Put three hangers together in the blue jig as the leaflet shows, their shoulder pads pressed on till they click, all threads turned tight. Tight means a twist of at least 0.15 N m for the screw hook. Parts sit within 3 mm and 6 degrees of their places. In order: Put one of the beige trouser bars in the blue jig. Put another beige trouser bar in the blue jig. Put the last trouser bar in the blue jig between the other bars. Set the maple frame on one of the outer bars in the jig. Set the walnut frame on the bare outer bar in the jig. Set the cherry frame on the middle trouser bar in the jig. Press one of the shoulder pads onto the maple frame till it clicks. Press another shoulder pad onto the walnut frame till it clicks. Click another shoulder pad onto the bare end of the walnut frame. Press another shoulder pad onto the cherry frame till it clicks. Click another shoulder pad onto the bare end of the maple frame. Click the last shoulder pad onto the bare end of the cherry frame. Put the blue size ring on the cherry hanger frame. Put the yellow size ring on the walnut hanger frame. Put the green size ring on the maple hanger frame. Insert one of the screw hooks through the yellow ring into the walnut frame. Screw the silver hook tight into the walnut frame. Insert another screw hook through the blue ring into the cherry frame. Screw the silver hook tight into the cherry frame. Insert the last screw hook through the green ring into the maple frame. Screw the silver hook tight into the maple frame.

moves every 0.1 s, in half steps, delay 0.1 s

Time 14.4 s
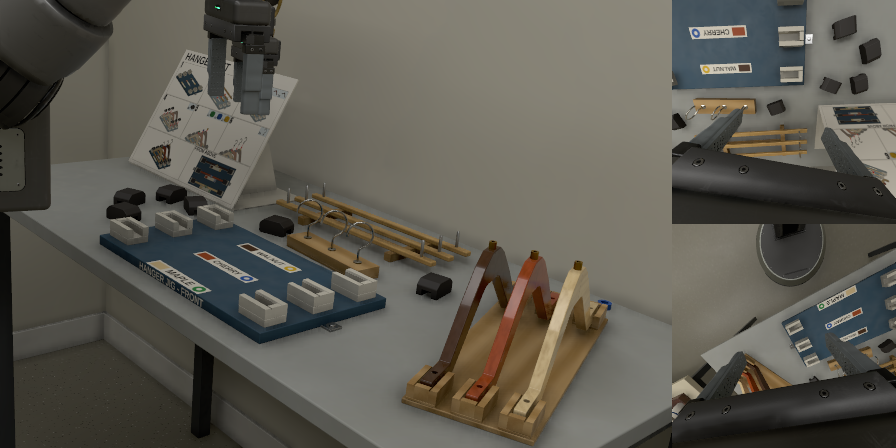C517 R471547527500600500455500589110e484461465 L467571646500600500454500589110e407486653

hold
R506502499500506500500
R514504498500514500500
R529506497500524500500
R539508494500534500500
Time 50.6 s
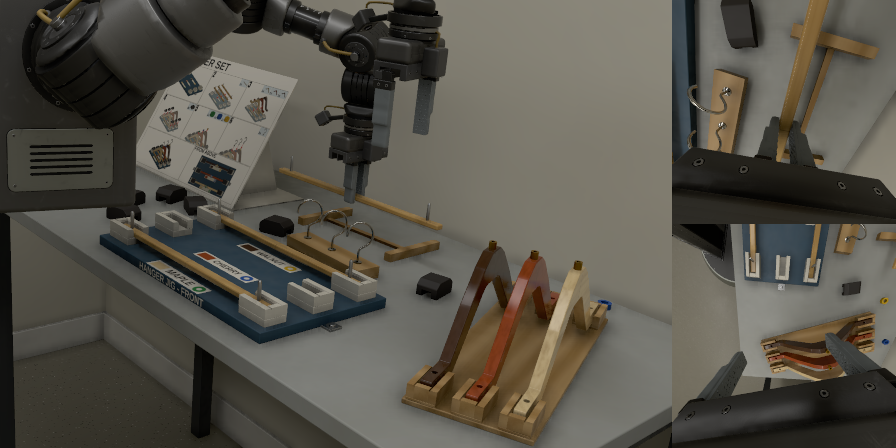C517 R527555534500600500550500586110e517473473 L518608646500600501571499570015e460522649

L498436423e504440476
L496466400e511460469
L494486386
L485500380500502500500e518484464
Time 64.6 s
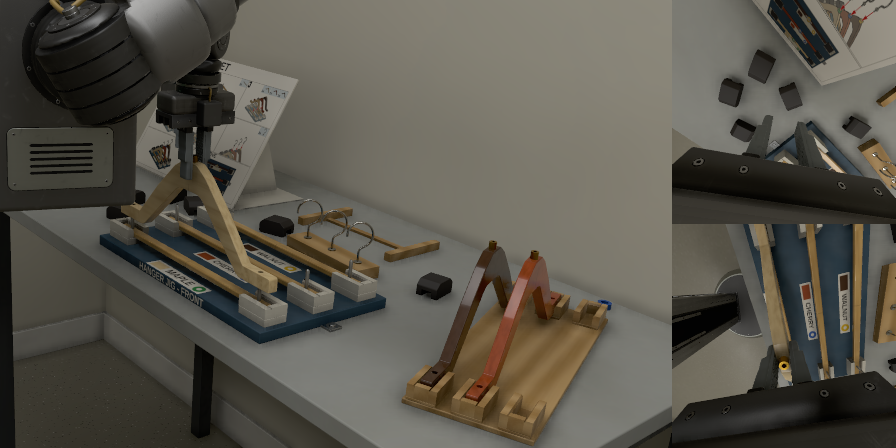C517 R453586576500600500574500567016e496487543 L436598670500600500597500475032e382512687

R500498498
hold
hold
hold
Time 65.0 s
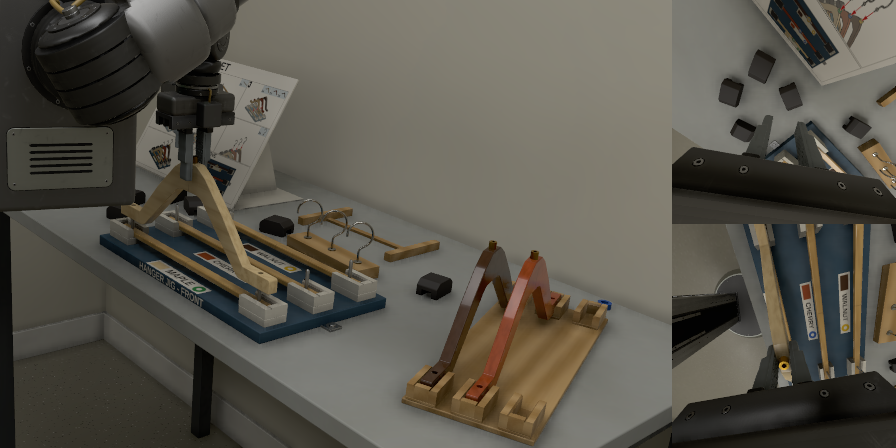C517 R453587576500600500574500567016e496487543 L436598670500600500597500475032e382512687

R500506500
R500514500
R500520500
R500518500
R500514500
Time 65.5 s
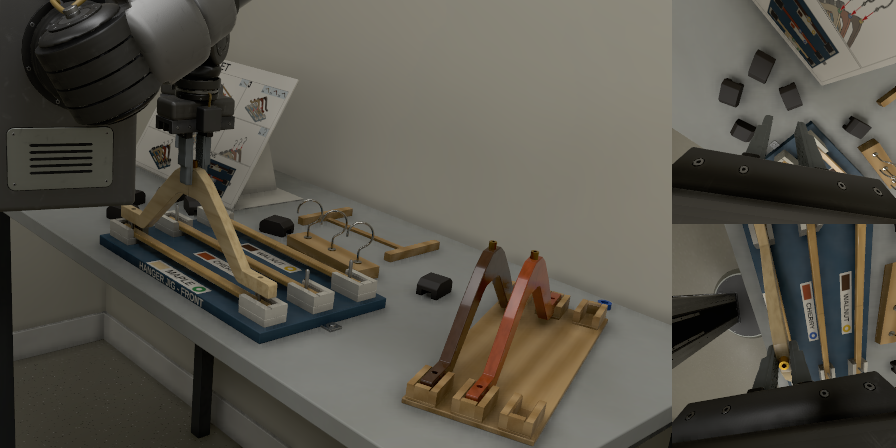C517 R453589576500600500574500567016e497489544 L436598670500600500597500475032e382512687

R498512498
R498508498
R500506498
hold
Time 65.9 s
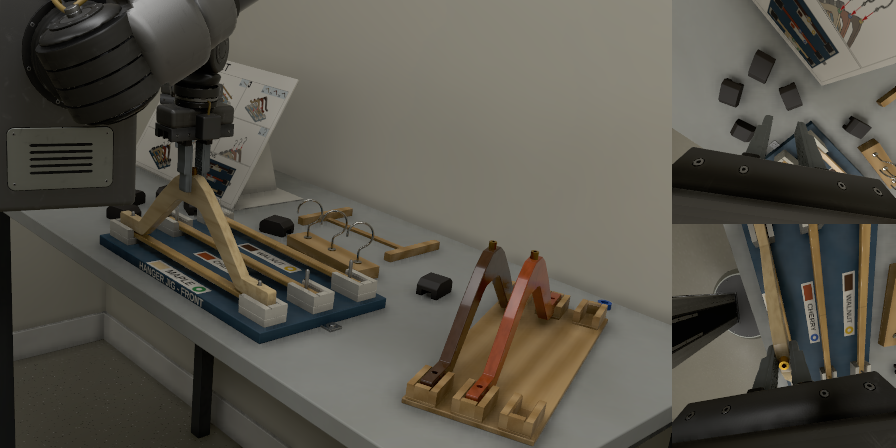C517 R453591576500600500574500567016e497491545 L436598670500600500597500475032e382512687

hold
R502502498
hold
hold
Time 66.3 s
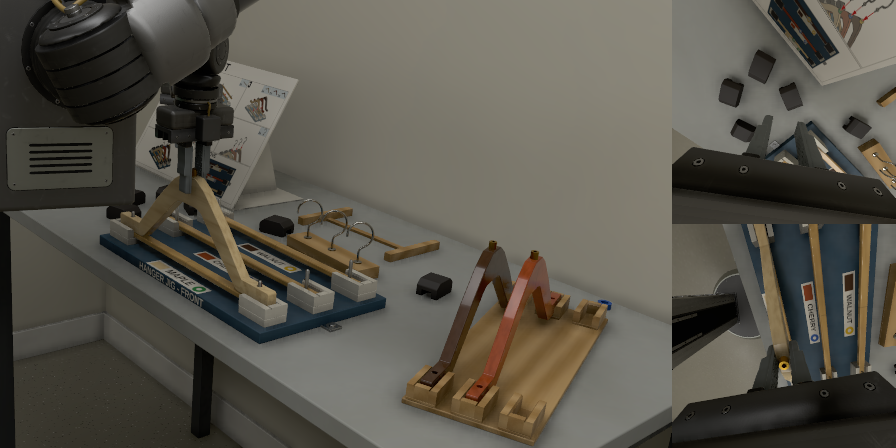C517 R453592576500600501574500567016e497491545 L436598670500600500597500475032e381512687

R500500500498500500522
hold
hold
hold
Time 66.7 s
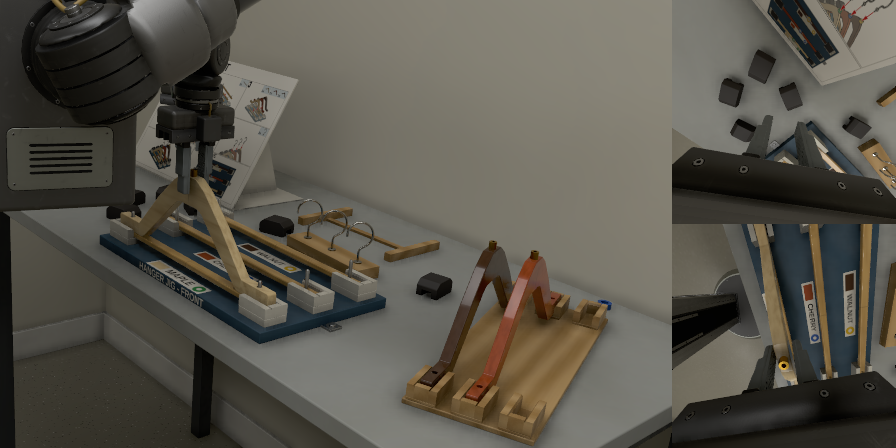C517 R453592576499600500574500567031e497491545 L436598670500600500597500475032e382512687

hold
hold
R500488498
R500464498
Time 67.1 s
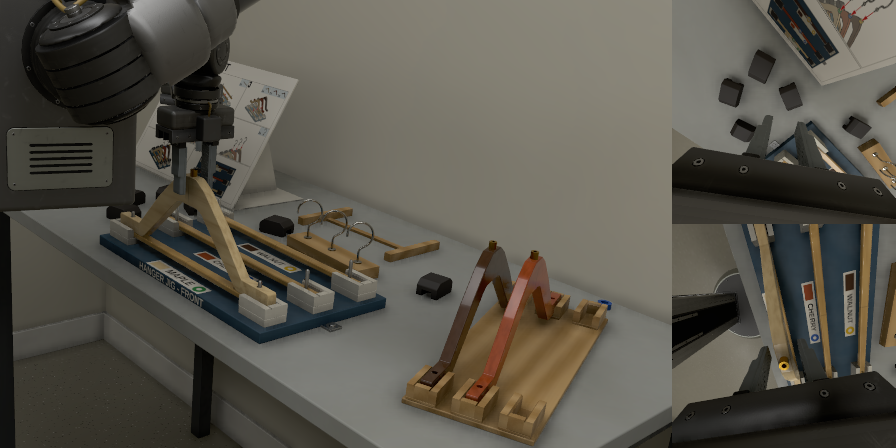C517 R453592576500600500574500567038e497491545 L436598670500600500597500475032e382512687

R502442498500502500500
R505430497500506500500
R524432492500516500500
R555442483500528500500
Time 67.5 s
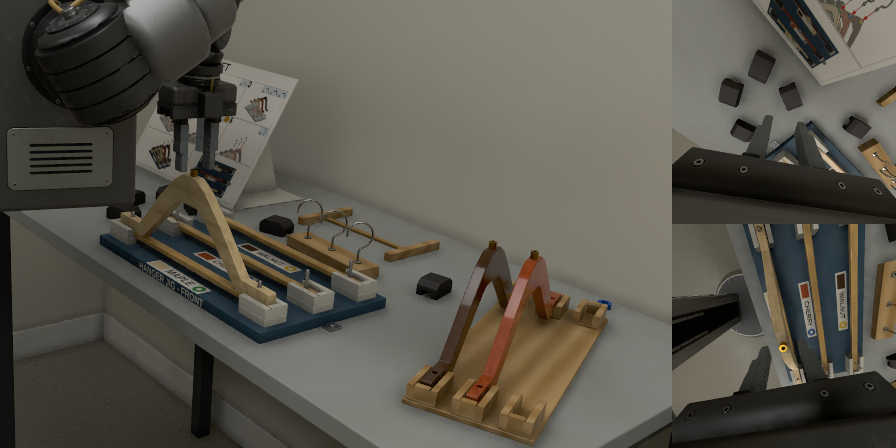C517 R454581576500600500576500565038e497485541 L436598670500600500597500475032e382512687

R588460472500536500500e549472425
R611478463500538500500
R618490460500536500500
R622498461500534500500
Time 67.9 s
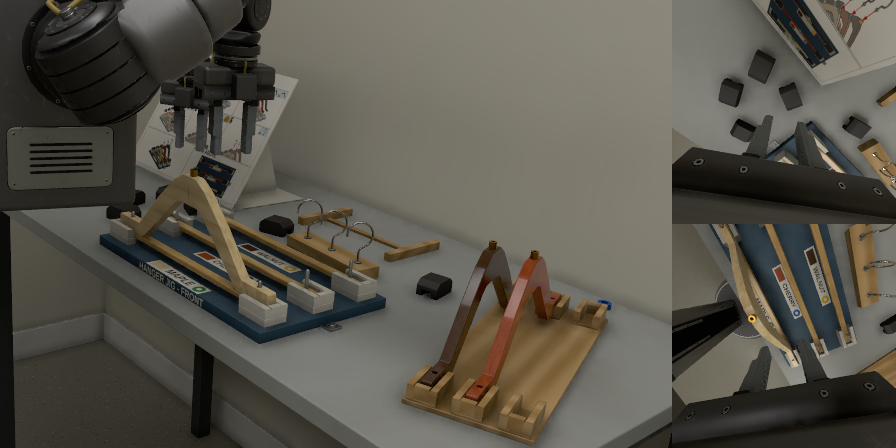C517 R470574571500600500589500546038e505479528 L436598670500600500597500475032e381512687

R619500463500532500500
R621502463498532500500
R620502461498530500500
R622502461500530498500
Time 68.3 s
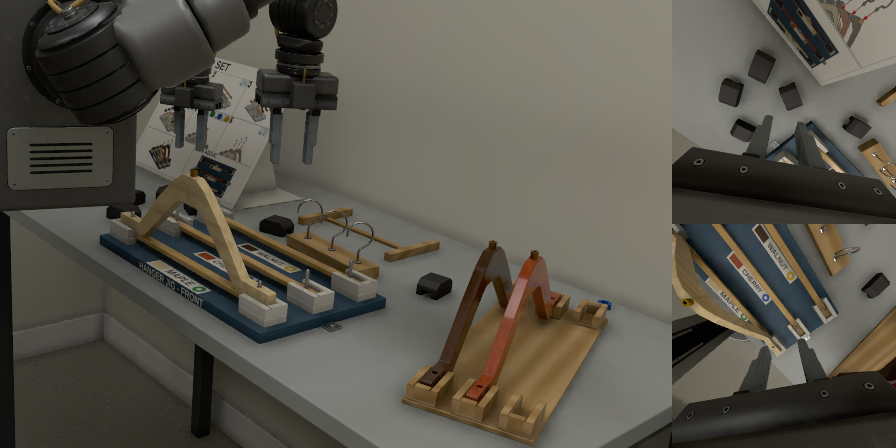C517 R493574563499600500596501526038e516482512 L436598670500600500597500475032e381512687

R622502461500530498500e529510432
R620504461500530498500e522508439
R620504461500530498500
R622502461500530498500
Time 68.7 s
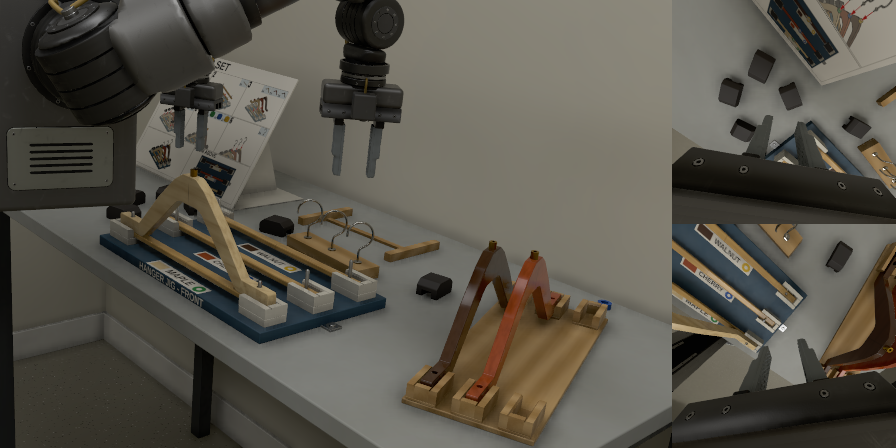C517 R516575556499600500600501507038e522484499 L436598670500600500597500475032e381512687

R621502463500532500500
R622502461500532500500
R620504461500534498500
R622506461498534498500
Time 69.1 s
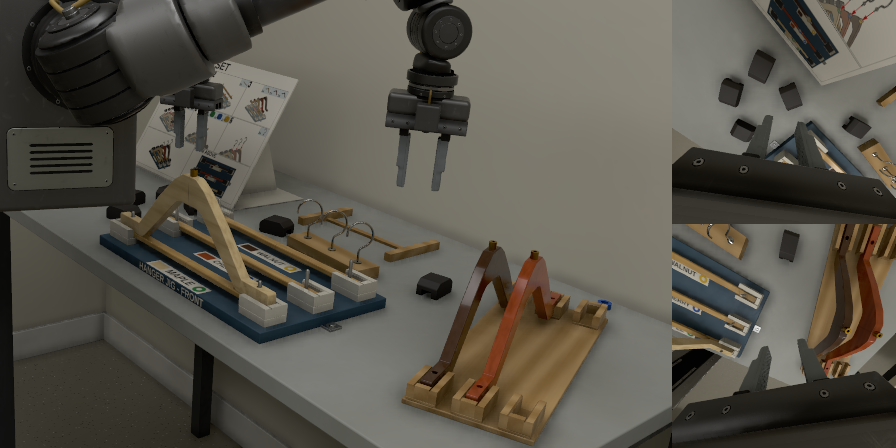C517 R539575549499600500599501486038e526488491 L436598670500600500597500475032e381512687

R613514466498536498500
R602526470500538498500
R579536476500536498500
R547540485500528498500
